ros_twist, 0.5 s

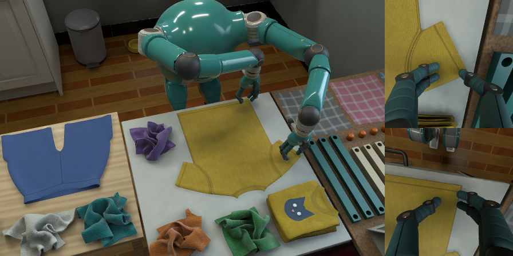R 341 124 819, 0 -1 -100, -19 98 0, 30, tips 0 -24 145, 12 23 146, -12 23 146. L 649 200 803, -1 0 -100, 1 100 0, 36, tips 0 27 146, 12 -26 147, -12 -26 147. Base. Camera 1294 -433 1993, -58 19 -79, 29 96 2

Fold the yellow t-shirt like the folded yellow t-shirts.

right_twist: {linear: {x: 0.000, y: 0.000, z: 0.000}, angular: {x: 0.00, y: 0.00, z: 0.00}}
right_gripper: {position: 0.030}
right_thumb: {thumb_x: 0.000, thumb_y: 0.000, thumb_z: 0.000}
right_index: {index_x: 0.000, index_y: 0.000, index_z: 0.000}
right_middle: {middle_x: 0.000, middle_y: 0.000, middle_z: 0.000}
left_twist: {linear: {x: 0.000, y: 0.000, z: -0.007}, angular: {x: 0.00, y: 0.00, z: 0.00}}
left_gripper: {position: 0.037}
left_thumb: {thumb_x: 0.000, thumb_y: 0.000, thumb_z: 0.000}
left_index: {index_x: 0.000, index_y: 0.000, index_z: 0.000}
left_middle: {middle_x: 0.000, middle_y: 0.000, middle_z: 0.000}
cmd_vel: {linear: {x: 0.000, y: 0.000}, angular: {z: 0.000}}
